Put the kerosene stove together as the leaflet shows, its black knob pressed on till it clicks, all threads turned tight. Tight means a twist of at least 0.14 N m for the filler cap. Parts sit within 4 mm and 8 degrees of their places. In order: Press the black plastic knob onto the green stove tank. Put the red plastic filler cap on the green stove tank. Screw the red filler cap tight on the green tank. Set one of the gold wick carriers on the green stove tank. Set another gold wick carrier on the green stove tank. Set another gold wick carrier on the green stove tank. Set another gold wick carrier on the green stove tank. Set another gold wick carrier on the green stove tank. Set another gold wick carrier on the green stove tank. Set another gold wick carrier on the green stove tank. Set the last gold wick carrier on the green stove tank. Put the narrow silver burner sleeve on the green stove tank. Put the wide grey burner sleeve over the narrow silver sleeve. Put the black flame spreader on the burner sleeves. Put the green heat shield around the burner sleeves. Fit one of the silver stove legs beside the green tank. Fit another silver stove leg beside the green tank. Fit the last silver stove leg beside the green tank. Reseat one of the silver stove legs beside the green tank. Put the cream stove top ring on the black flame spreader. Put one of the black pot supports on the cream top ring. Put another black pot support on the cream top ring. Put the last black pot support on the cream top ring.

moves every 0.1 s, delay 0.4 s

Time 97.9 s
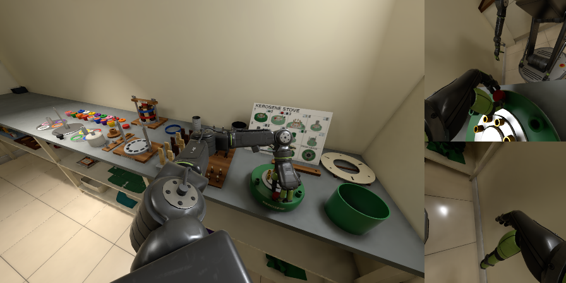C535 R576734177497597478588513546096t515488623i521606624m504606625r487607622l472604602e505632156 L562627338500600499488501599025t521473624i524433626m505434625r491460558l478459552e490579360 E566535

L500487499i500499500m501497500r500500504l500501504
L500485499r499499503
L500487499t499501500i500501500r500500502l500500502
L500491499r500500502l500500501
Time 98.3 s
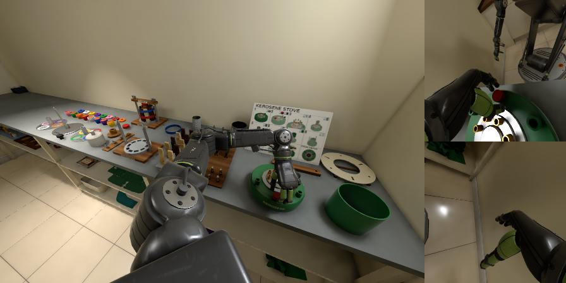C535 R576734177497597477588513546096t515488623i521606624m504606625r487607622l472604602e506632156 L562626338500600499489501599045t519482624i524422626m505423625r491460560l478460555e490579360 E566535

hold
hold
Ll501500501
hold
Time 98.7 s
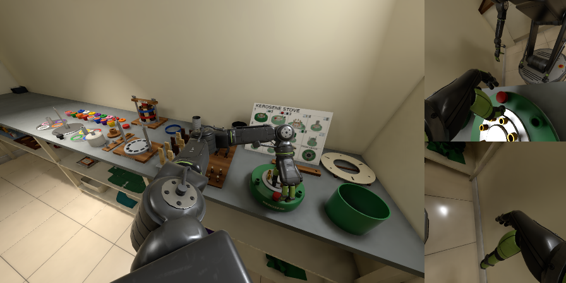C535 R576734177497597477588513546096t515488623i521606624m504606625r487607622l472604602e506632156 L562621338500600499489501599050t516486624i524421625m506420625r490460565l478461558e490577360 E566535

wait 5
Le501511497
L499499499e503518495
Le503521493
Le505522492
Le506521492
